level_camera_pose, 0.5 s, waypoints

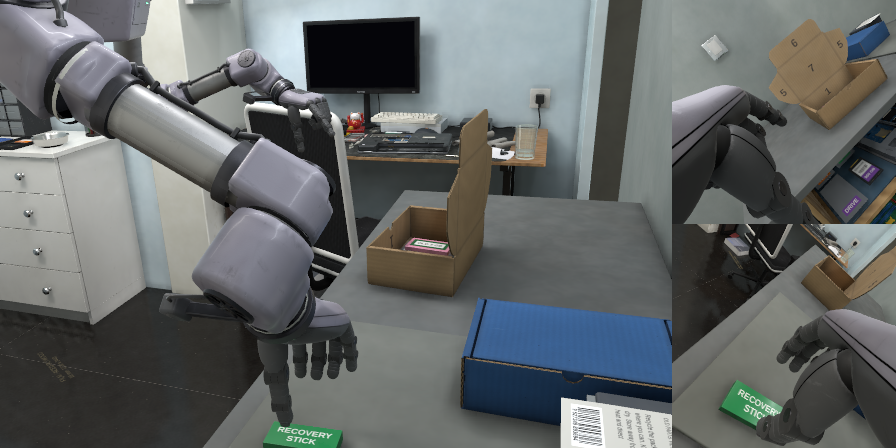R -60 380 531, 1 100 4, 27 -4 96, 60, tips 15 10 125, 24 84 126, 5 84 125, -14 85 122, -36 85 110. L -57 286 1352, 33 91 -27, -70 42 57, 71, tips 15 12 123, 26 -105 125, 5 -44 75, -11 -40 66, -27 -38 59. Base. Camera 1297, -2 34 94, 100 5 0
R485595383501600504527496596060t500500500i500500500m500500500r500500500l500500500 L486571588533591473430542557071t500500500i500500500m500500500r500500500l500500500 B500500500

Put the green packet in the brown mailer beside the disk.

R486609383500600503525497597059 L486571588533590473430543557071i500499500m500501499
